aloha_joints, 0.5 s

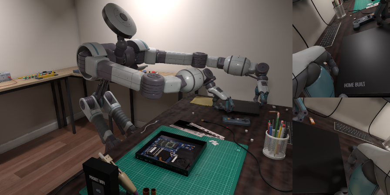R joints 115 -6 -91 82 40 -87 99, 741 339 760, 4 10 -99, 99 -13 3, 34, tips 23 20 137, 24 95 137, 9 55 93. L joints 116 51 -86 36 128 -74 -73, 876 591 762, -6 -9 -99, -63 77 -3, 33, tips 23 -21 137, 24 -94 138, 9 -54 93. Torso joints 285. Base. Camera 1271 -887 1273, -67 67 -31, 72 70 -3
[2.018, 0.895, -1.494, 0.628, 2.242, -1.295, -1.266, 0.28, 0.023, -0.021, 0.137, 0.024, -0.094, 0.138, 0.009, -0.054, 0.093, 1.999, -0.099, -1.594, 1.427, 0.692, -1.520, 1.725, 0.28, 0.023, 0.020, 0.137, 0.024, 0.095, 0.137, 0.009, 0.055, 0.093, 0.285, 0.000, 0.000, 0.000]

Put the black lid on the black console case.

[2.082, 0.949, -1.494, 0.767, 2.200, -1.298, -1.161, 0.25, 0.032, -0.025, 0.135, 0.024, -0.094, 0.138, 0.009, -0.054, 0.093, 2.063, -0.094, -1.547, 1.453, 0.750, -1.572, 1.704, 0.16, 0.035, 0.027, 0.135, 0.024, 0.095, 0.138, 0.009, 0.054, 0.092, 0.285, 0.000, 0.000, 0.000]
